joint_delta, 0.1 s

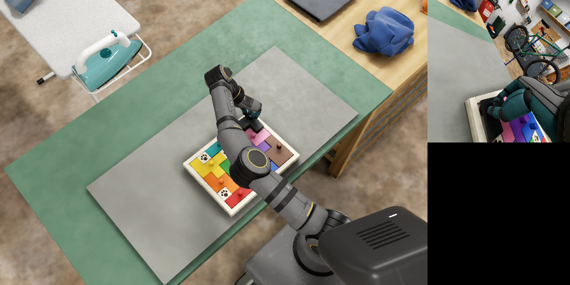R joints -17 74 -68 54 31 100 115, 508 -160 74, 0 1 -100, -85 -53 0, 4, tips 15 28 104, 13 51 106, 6 38 53. Torso joints 564. Base. Camera 4 401 1323, 36 -29 -89, -66 -75 -3

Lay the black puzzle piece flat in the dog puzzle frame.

R516514509466486516465496t500511497i502488496m500499501 B500500500
